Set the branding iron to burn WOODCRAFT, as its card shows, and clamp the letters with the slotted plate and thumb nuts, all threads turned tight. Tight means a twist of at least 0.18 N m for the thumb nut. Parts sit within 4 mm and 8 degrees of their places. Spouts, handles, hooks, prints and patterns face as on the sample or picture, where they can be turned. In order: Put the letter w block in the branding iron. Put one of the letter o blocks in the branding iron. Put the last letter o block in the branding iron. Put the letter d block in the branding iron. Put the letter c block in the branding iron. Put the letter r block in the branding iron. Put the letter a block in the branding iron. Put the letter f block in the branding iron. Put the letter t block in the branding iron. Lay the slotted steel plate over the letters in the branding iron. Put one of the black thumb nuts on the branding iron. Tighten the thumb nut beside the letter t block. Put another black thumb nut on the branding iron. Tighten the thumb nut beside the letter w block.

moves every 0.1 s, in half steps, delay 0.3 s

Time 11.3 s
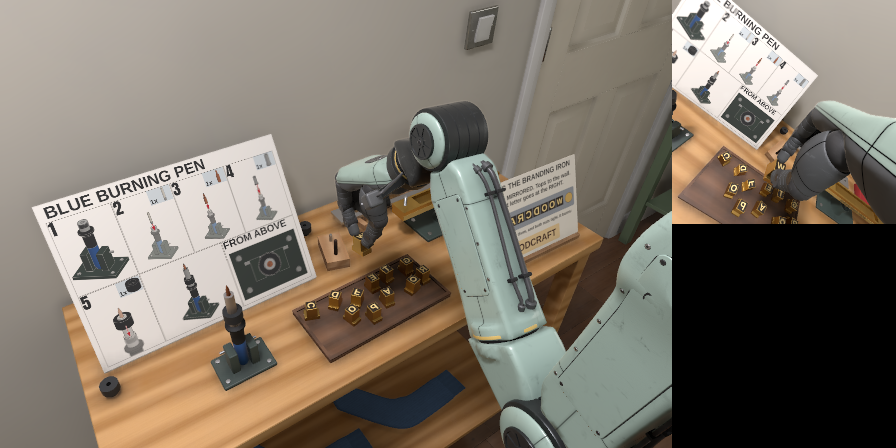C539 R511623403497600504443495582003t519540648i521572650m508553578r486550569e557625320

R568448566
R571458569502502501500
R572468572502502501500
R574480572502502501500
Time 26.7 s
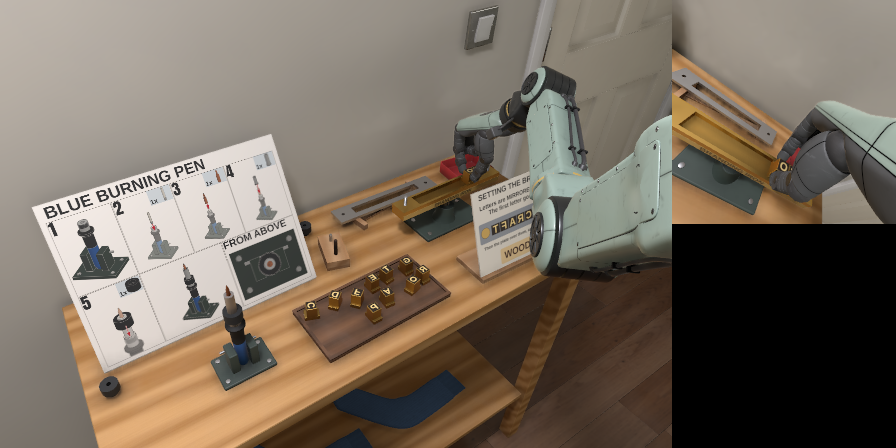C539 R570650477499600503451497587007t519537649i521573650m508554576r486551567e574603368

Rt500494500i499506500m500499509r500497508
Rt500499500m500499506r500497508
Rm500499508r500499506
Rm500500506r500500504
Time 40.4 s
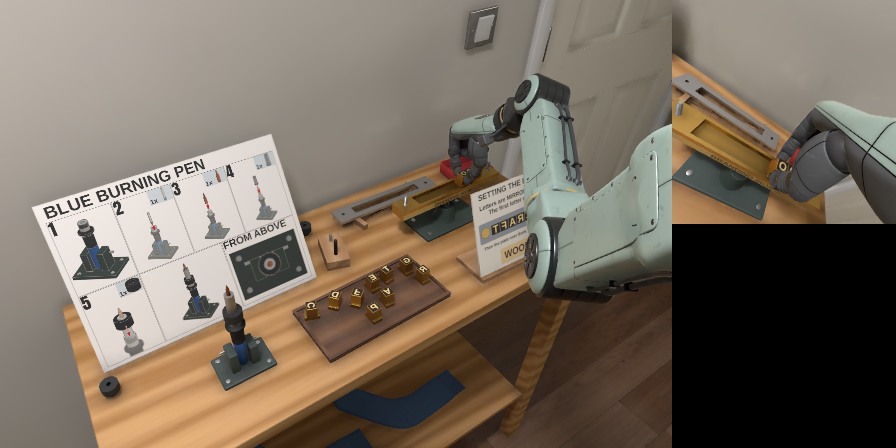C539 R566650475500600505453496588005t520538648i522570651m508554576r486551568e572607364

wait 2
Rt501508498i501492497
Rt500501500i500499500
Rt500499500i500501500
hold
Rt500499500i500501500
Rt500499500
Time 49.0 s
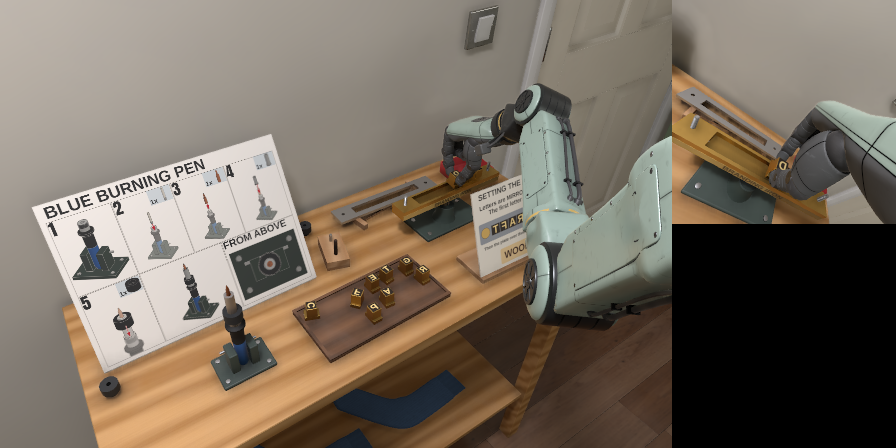C539 R562648471494599514453485587005t521539649i522572651m508554576r486552567e571612356

R500504504490500493500
R501504509484500491500
R499504508488500493500
R499502506493500495500
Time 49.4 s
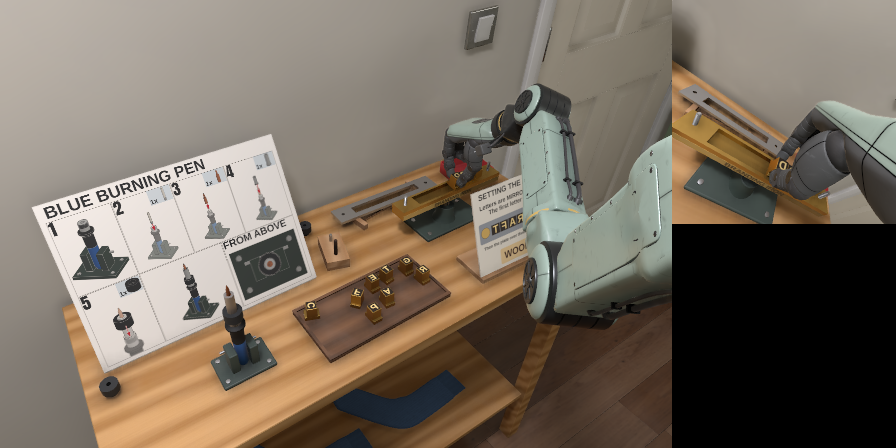C539 R562649471496599511453488587004t520539649i522572651m508554576r486552567e571611358

R499502502
R500502500
hold
hold
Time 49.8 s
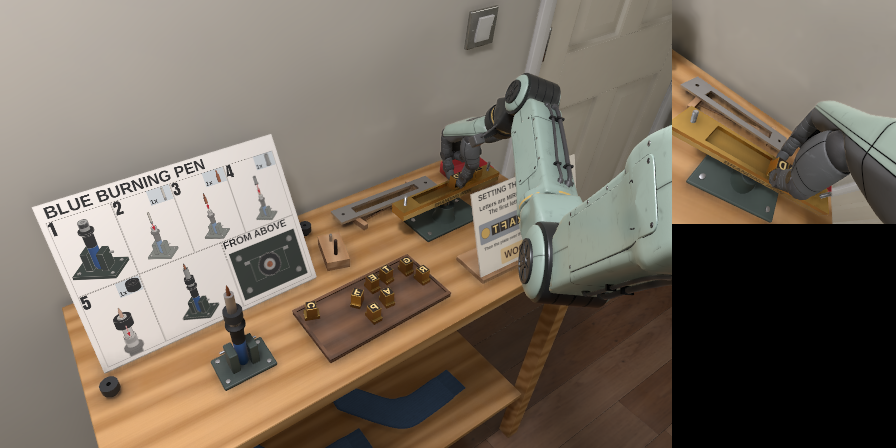C539 R562650472501600503452497588004t521539649i522572651m508554576r486552567e570608362

Rt501508498i501492497
Rt500501500i500500501
Rt500499500i500501500
hold
Rt500499500i500500499
Rt500499500i500501500
Rt500495500i499505500m500500501r500500501
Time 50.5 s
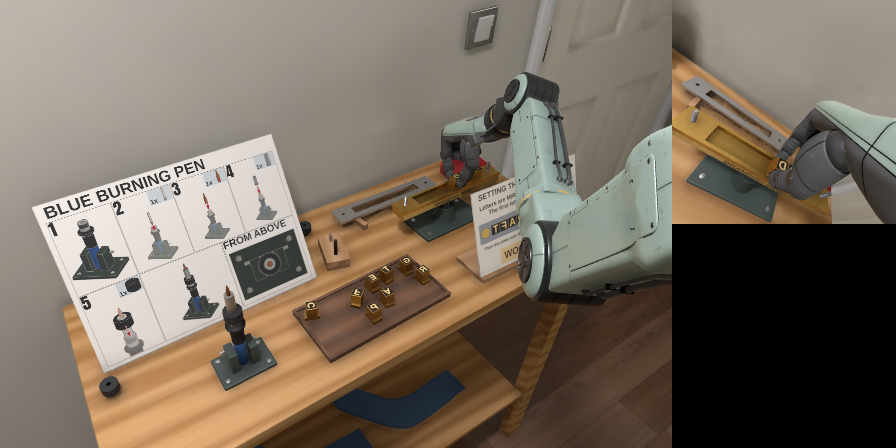C539 R562650472501600503452497588007t521538649i522574651m508554576r486552567e570608362

Rt499491499i498509499m500500502r500498506
Rt499494499i498506499m500499508r500497508
Rt499499500m500499505r500497508
Rm500499508r500499506
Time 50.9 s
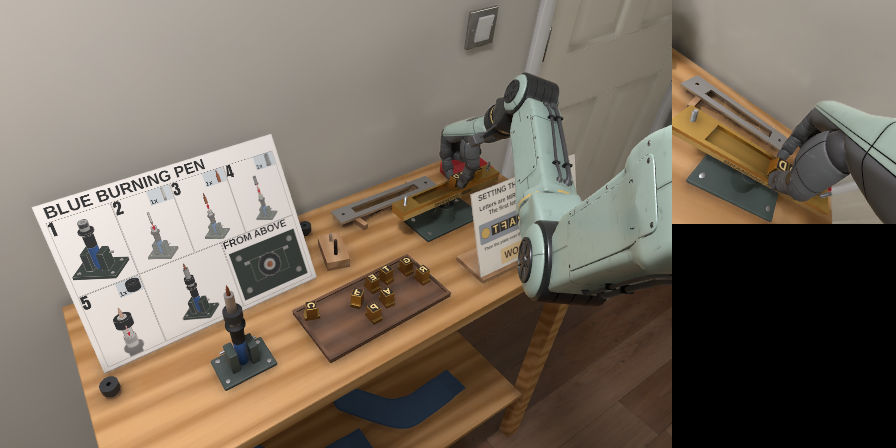C539 R562650472501600503452497588012t520534649i522577651m508554576r486552568e570608362

Ri500499500m500500506r500500504
R497490497m500500506
R492474492500498500500r500500501
R477464477500490500500
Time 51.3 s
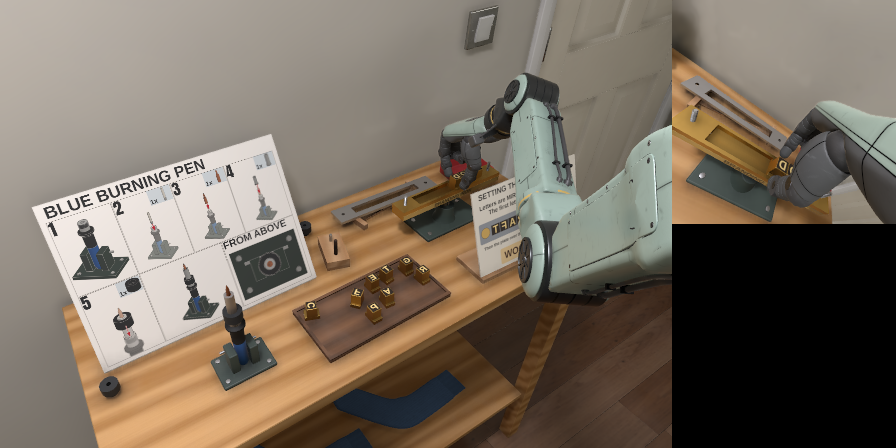C539 R562650472501600503452497588017t519531649i520582650m508552585r486548578e570608362

R455462457500478500500r500500501
R438470441498470499500
R428484430498466499500
R425496427497464501500
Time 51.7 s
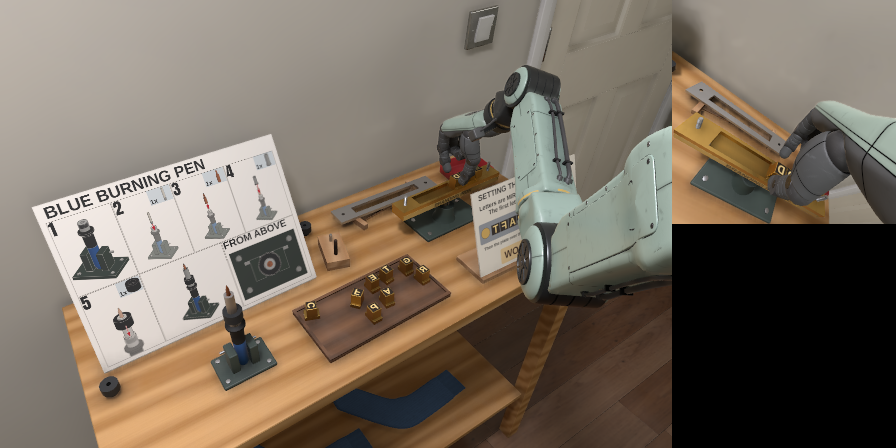C539 R559644469500600504448497585016t519531649i520581650m508552589r486548579e569610360

R424502424497464501500
R425506425497464501500
R425512425496464500500
R423514426496464500500
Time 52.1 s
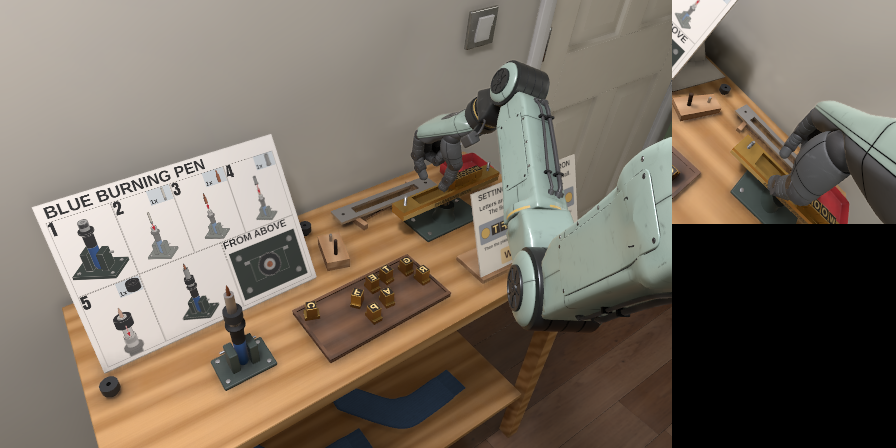C539 R543641453500600504428498569016t519531649i520581650m508552589r486548580e564614352

R423518426497464501500
R425520427497464501500
R426522428497464501500
R425524427497464501500
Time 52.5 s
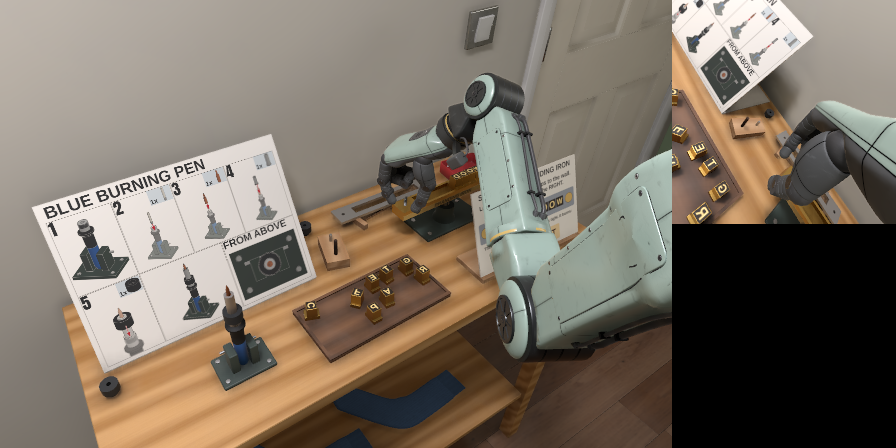C539 R526643437500600503412499547016t519531649i520581650m508552589r486548580e560618345

R426526428498464499500
R426528428498464499500
R428530430497464501500
R431536432497464501500
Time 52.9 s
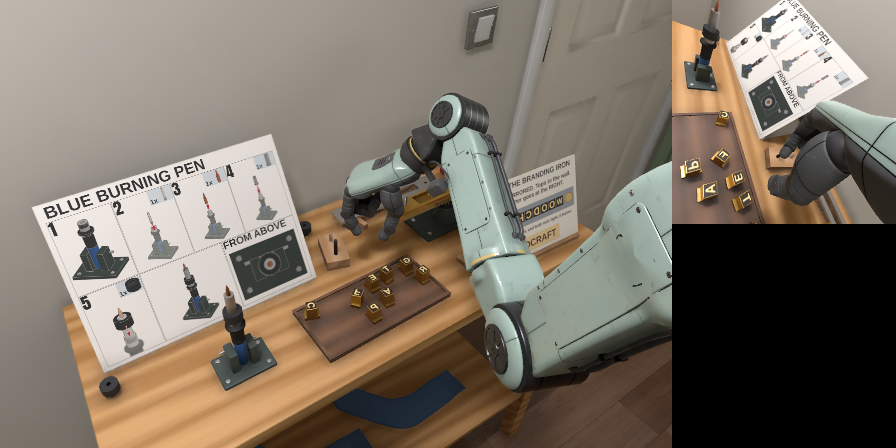C539 R510648421500600502402499521016t519531649i520581650m508552589r486548580e555620338

R437538439497468501500
R449536450497474501500
R468532467500480500500
R485524485500488500500
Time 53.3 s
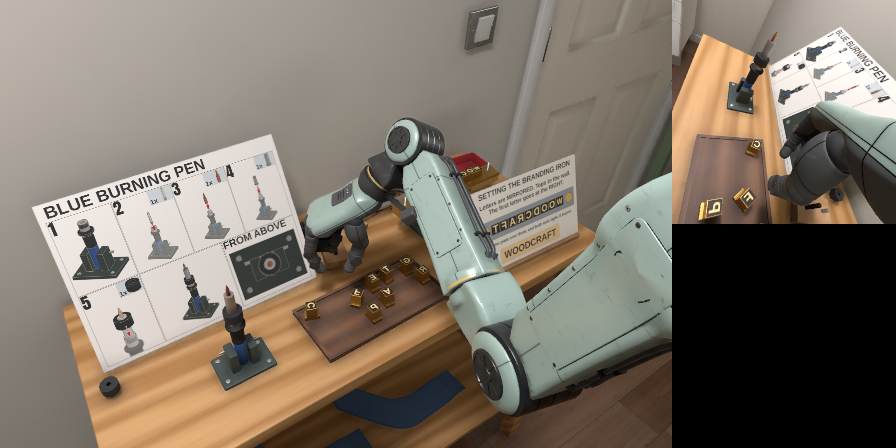C539 R494656405500600501400500494016t519531649i520581650m508552589r486548580e551622334

R495510496
hold
hold
R496510498
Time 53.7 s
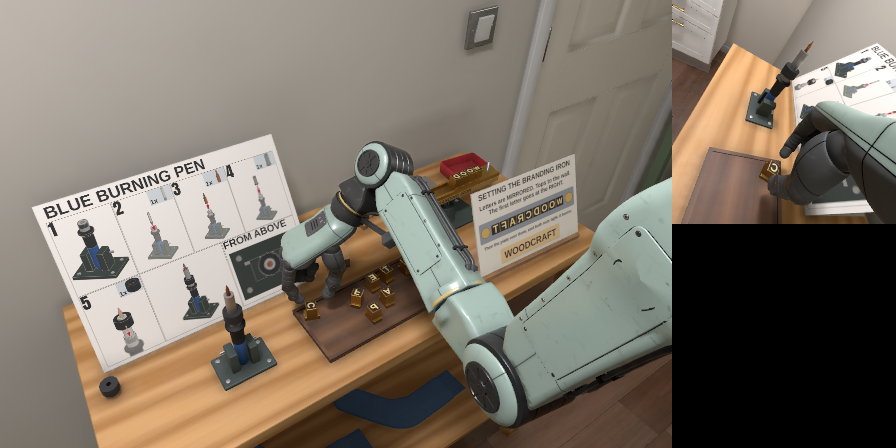C539 R488662399501600500402501481016t519531649i520581650m508552589r486548580e550622333

R492520499
R494524499499500502500
R498522499t500502500i500498500
R500518500t500506500i500495500
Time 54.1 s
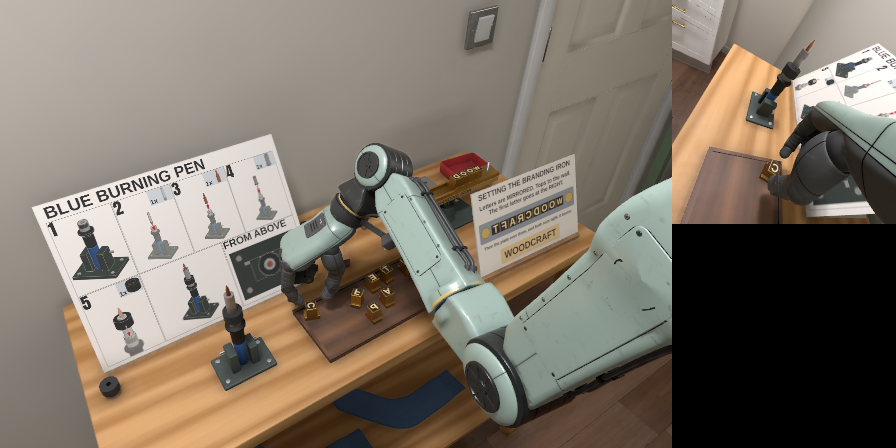C539 R487663399500600500402500481016t519531649i520581650m508552589r486548580e550622333

R502512501
R500506500t500505500i501495500
Rt500505500i501495500
R500500500t500505500i501495500
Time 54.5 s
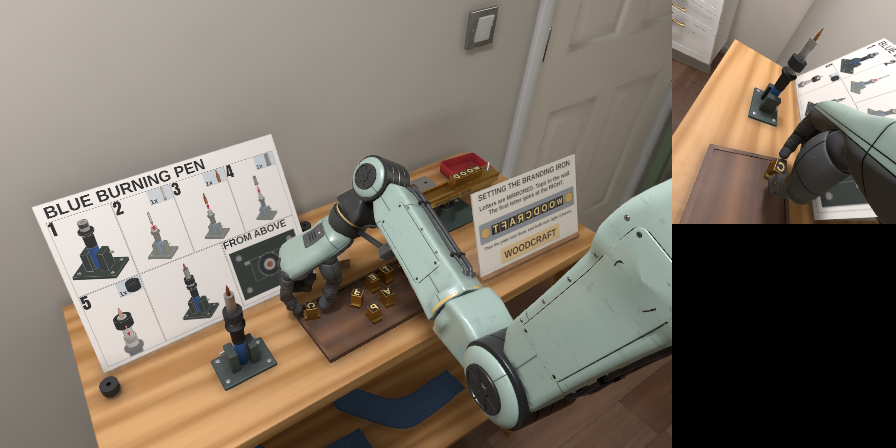C539 R487668399499600500402499481011t519535649i520578650m508552589r486548580e550622332

Rt500501500i500499500
Rt501506498i501494498m500500499r500500498
R502498501t501512496i501488496m500500496r500500496
R509488508500502500500t501515495i502485495
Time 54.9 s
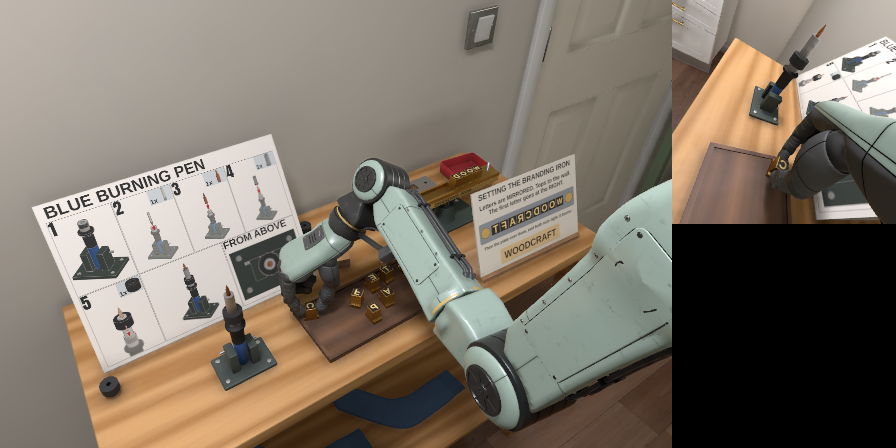C539 R487668399499600500402499481005t519539649i521574651m508552589r486548580e550622332

R520474519500506500500m500500496r500500496
R537464535499516502500t502515495i503485495m500500496r500500497
R554460547499526502500m500500496r500500497
R565460558501532503500m500500496r500501497
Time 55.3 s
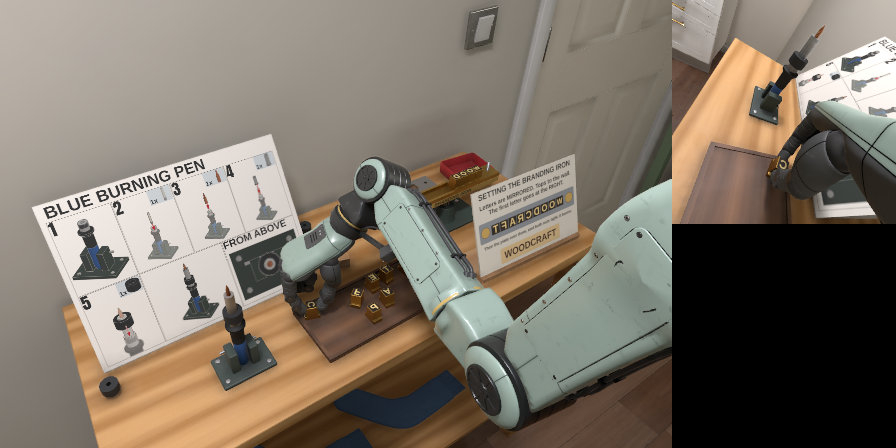C539 R488666400499600500402499482003t519540648i521573650m508553586r486548576e551622333

R567462561500534504500
R569464564500534504500m500500496r500501497
R570466565501534503500
R570468565501534503500m500501497r500501497
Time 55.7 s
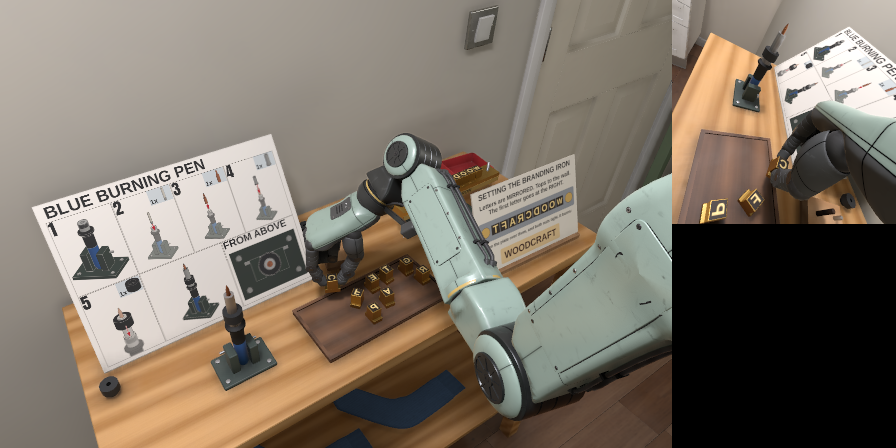C539 R500658411497600500400497503003t519541648i522573650m508553580r486549572e555621335

R570470565501536503500
R570472565501536503500
R570472566501534503500r500501499
R570476566503534503500
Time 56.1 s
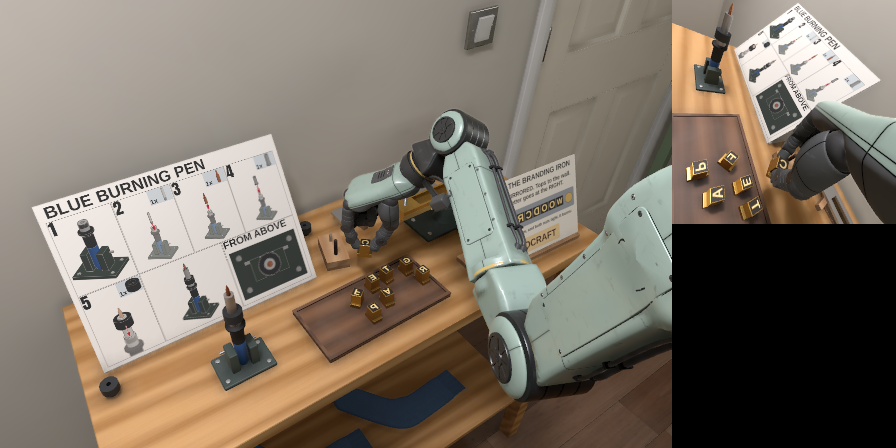C539 R516650426494600501405493529003t519541648i522573650m508553577r486550569e560620340

R571478567504536502500
R570480566504536502500
R569482568504534502500
R569486568504534502500
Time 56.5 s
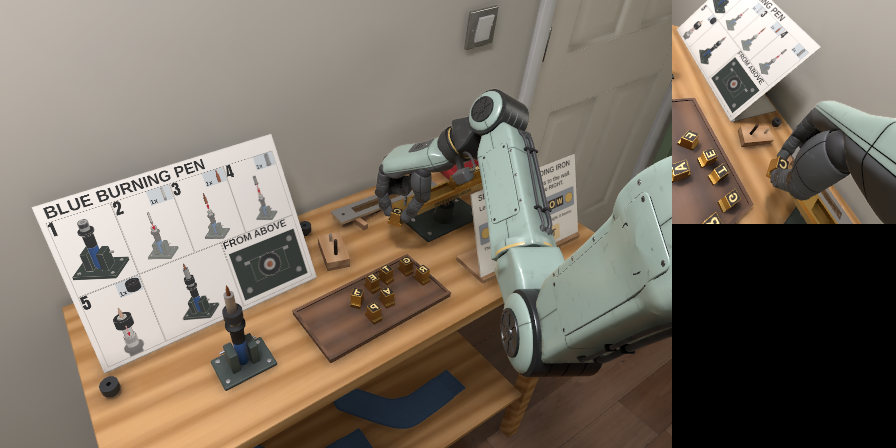C539 R532645441491600504416490554004t519541648i522573650m508554576r486551567e564618346

R568492570504536502500
R561504567504534502500
R552514561504530500500
R533522545504522500500t503514496
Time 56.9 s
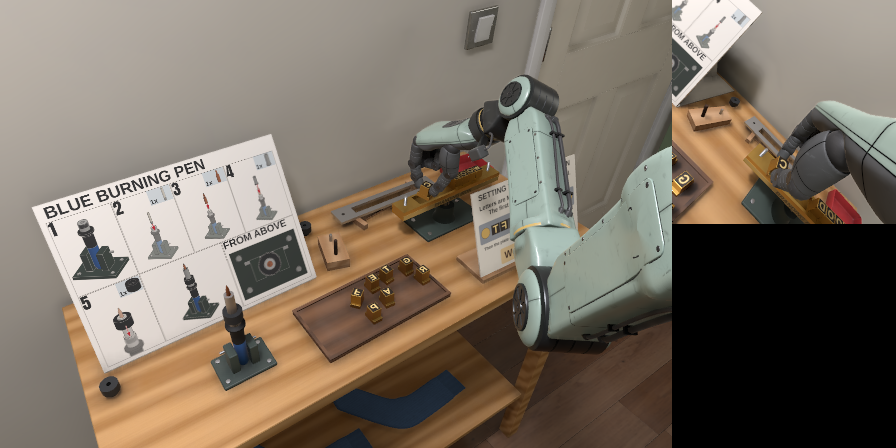C539 R547641456491599508434488574004t519541648i522573650m508554576r486551567e568614352

R515524526504514500500
R502518510503508499500
hold
hold
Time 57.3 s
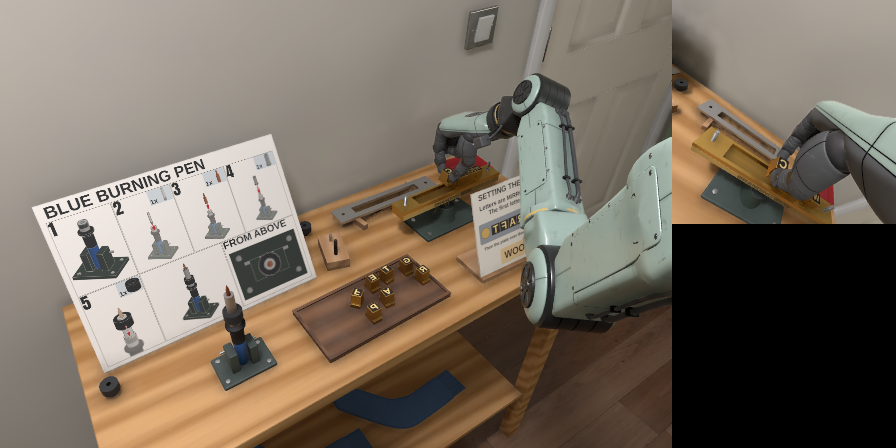C539 R557645468492599512450486585004t520540648i522573650m508554576r486551567e570612355

hold
R501504498502502501500
R502510496503504499500
R502510496
